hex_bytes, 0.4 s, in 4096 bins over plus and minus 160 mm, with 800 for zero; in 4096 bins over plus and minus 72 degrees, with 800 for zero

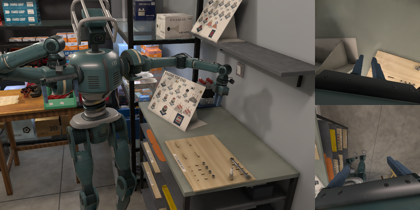R -379 424 1059, 0 100 0, -82 0 -58, 110. L 362 657 1563, -12 99 3, 33 7 -94, 25. Base. Camera 842, 0 40 92, 100 -1 0

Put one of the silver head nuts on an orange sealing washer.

80080080080080080000053EC889447D184081CC6F800800800
